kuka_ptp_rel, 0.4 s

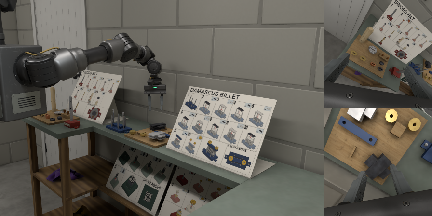R joints 105 12 -138 44 -79 39 84, 652 -345 946, -11 -12 -99, -53 84 -4, 47. L joints 33 147 -40 144 -5 12 -32, 351 426 1175, 73 -23 -64, 2 -93 36, 110. Torso joints 697. Base. Camera -618 -1226 1306, 81 54 -23, 56 -83 1

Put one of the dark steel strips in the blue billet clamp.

R: PTP_REL {A1 -2.31, A2 0.00, A3 -0.40, A4 -4.26, A5 2.04, A6 1.83, A7 14.04}
L: PTP_REL {A1 -0.06, A2 -0.17, A3 -0.13, A4 0.09, A5 -0.03, A6 -0.24, A7 -0.17}
SET_torso({t1 1.3})
